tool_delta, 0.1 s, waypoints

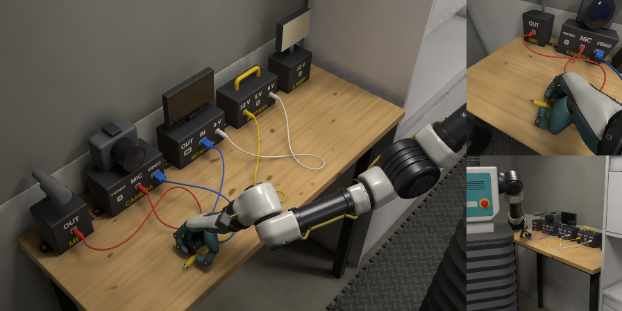R -84 1009 720, -29 88 -39, -80 0 60, 12, tips 17 28 107, 17 66 108, 6 43 74, -10 40 66, -21 39 60. Base. Camera 1018, 1 69 72, 100 -1 0

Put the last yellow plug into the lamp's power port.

R496500512500500499501t500500500i501501500m500501499r500500499l500500500 B500500500
